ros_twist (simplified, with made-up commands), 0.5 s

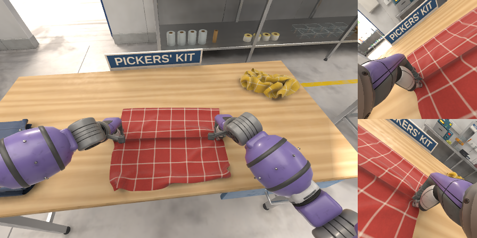R 467 -189 821, 0 0 -100, 100 -5 0, 0, tips 14 36 124, 21 49 125, 4 51 126, -12 47 122. L 485 189 821, 0 -1 -100, -100 5 0, 0, tips 15 -37 125, 21 -49 125, 1 -51 125, -12 -47 122. Base. Head -5 52. Camera 124 -6 1383, 61 -5 -79, -9 -100 0

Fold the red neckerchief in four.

right_twist: {linear: {x: 0.003, y: 0.000, z: 0.113}, angular: {x: 0.00, y: 0.00, z: 0.00}}
right_gripper: {position: 0.000}
right_thumb: {thumb_x: 0.001, thumb_y: 0.002, thumb_z: 0.000}
right_index: {index_x: 0.000, index_y: 0.000, index_z: 0.000}
right_middle: {middle_x: 0.001, middle_y: -0.002, middle_z: 0.000}
right_ring: {ring_x: 0.000, ring_y: 0.000, ring_z: 0.000}
left_twist: {linear: {x: -0.002, y: 0.001, z: 0.110}, angular: {x: 0.02, y: 0.00, z: 0.00}}
left_gripper: {position: 0.000}
left_thumb: {thumb_x: 0.000, thumb_y: 0.000, thumb_z: 0.000}
left_index: {index_x: 0.000, index_y: 0.000, index_z: 0.000}
left_middle: {middle_x: 0.000, middle_y: 0.000, middle_z: 0.000}
left_ring: {ring_x: 0.000, ring_y: 0.000, ring_z: 0.000}
cmd_vel: {linear: {x: 0.000, y: 0.000}, angular: {z: 0.000}}
head: {pan: 0.00, tilt: 0.00}
